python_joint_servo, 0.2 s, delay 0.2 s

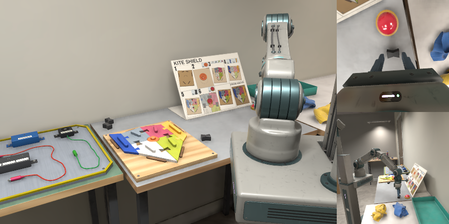R joints 96 61 -3 67 4 52 -32, -31 -642 42, 0 0 -100, -93 -37 0, 50. Torso joints 597. Base. Camera 238 807 569, 14 -92 -37, -99 -15 -1
arm.servo_j([1.678, 1.058, -0.059, 1.178, 0.062, 0.905, -0.555])
arm.gripper.move(0.050)
torso.move(0.597)
base.move(0.000, 0.000, 0.000)

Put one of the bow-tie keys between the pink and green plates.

arm.servo_j([1.699, 1.090, -0.029, 1.172, 0.041, 0.876, -0.548])
